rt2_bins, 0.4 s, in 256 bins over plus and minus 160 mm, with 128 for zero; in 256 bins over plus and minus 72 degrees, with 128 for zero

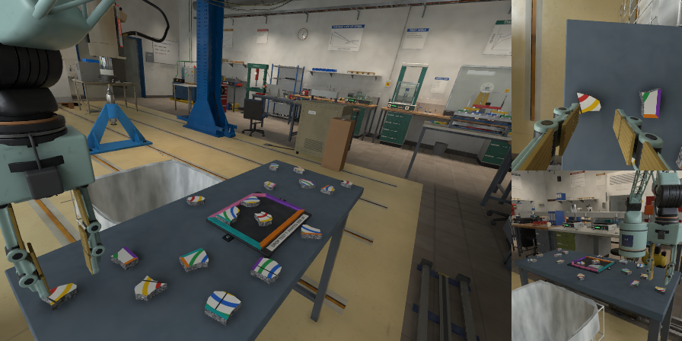R 849 502 917, -1 -2 -100, -5 -100 2, 58. Camera 423 563 1258, 54 -75 -37, -78 -62 9

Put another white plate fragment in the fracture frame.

0 128 136 126 128 128 132 171
